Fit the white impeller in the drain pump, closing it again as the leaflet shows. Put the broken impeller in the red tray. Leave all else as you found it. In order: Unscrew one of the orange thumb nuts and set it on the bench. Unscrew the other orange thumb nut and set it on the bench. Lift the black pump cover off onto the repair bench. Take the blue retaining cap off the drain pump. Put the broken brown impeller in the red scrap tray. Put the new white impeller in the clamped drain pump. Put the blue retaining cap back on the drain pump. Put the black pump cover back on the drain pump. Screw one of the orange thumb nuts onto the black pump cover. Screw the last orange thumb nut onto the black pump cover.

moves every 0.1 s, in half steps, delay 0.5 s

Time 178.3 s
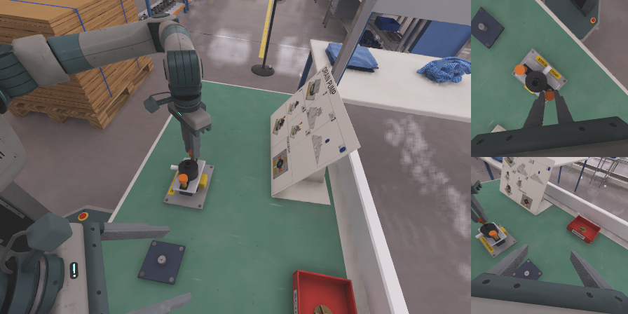C549 R481603277563571533546500411110e409583181 L477623360501600500441500581024e447568438

L500500500500584500500
L500500500500552500510
L500500500500524500508
hold
hold
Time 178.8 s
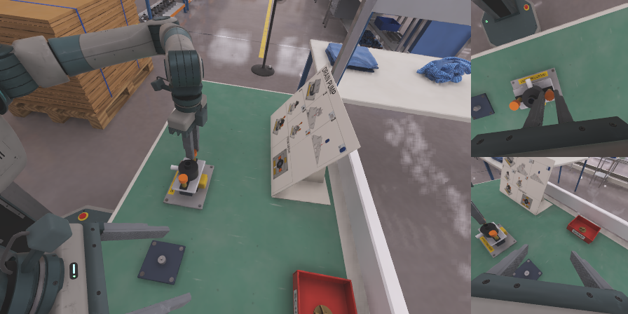C549 R481603277563571533546500411110e409583181 L477623360500600500538500592024e447569438

hold
hold
hold
L497500501501468498500
L497500501501434498500e499492502
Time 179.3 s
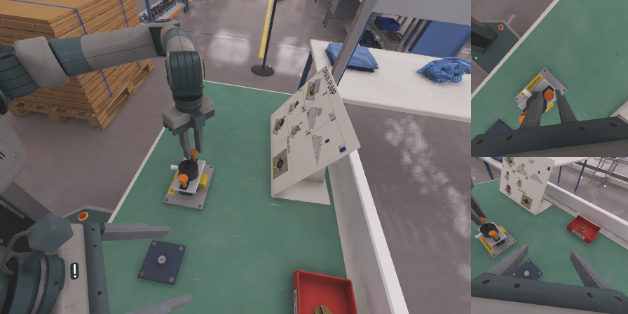C549 R482603277563571533546500411110e409583181 L477624360500600500571500571032e447571438

L497498501500396500500
L497498501500374500500
L497498501500360500500
L498498499500354500500e500492500
L498498499500352500500
L498496499500352500500
